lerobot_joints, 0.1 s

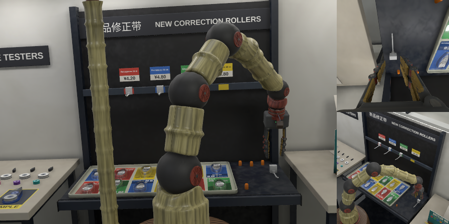R joints 33 15 27 82 13 44 -47, 609 -329 98, 26 2 -97, -8 100 0, 48. Torso joints 39. Base. Camera -988 -133 566, 97 15 -18, 14 -99 -5
{"j1.pos": 33.5, "j2.pos": 14.7, "j3.pos": 27.1, "j4.pos": 82.2, "j5.pos": 13.2, "j6.pos": 44.4, "j7.pos": -46.9, "grip.pos": 37, "t1.pos": 39.1, "forward.pos": 0.0, "left.pos": 0.0, "turn_left.pos": 0.0}

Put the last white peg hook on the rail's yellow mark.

{"j1.pos": 33.0, "j2.pos": 16.3, "j3.pos": 27.8, "j4.pos": 81.7, "j5.pos": 13.5, "j6.pos": 42.7, "j7.pos": -46.9, "grip.pos": 37, "t1.pos": 39.1, "forward.pos": 0.0, "left.pos": 0.0, "turn_left.pos": 0.0}
